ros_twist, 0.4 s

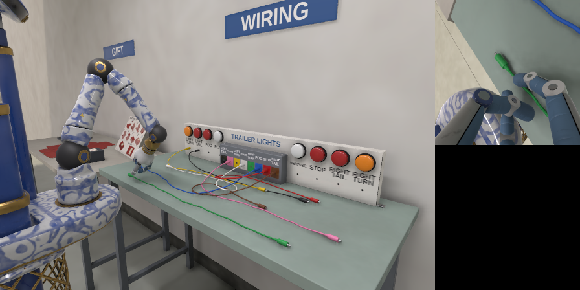R 335 28 45, -2 67 -74, 4 -74 -67, 24, tips 0 26 111, 15 9 147, -15 8 146. Base. Camera -343 -999 426, 76 61 -22, 62 -78 -1

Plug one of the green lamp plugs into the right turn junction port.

twist: {linear: {x: -0.001, y: 0.060, z: -0.025}, angular: {x: 0.00, y: 0.00, z: 0.07}}
gripper: {position: 0.024}
thumb: {thumb_x: 0.000, thumb_y: 0.000, thumb_z: 0.000}
index: {index_x: 0.000, index_y: 0.000, index_z: 0.000}
middle: {middle_x: 0.000, middle_y: 0.000, middle_z: 0.000}
cmd_vel: {linear: {x: 0.000, y: 0.000}, angular: {z: 0.000}}
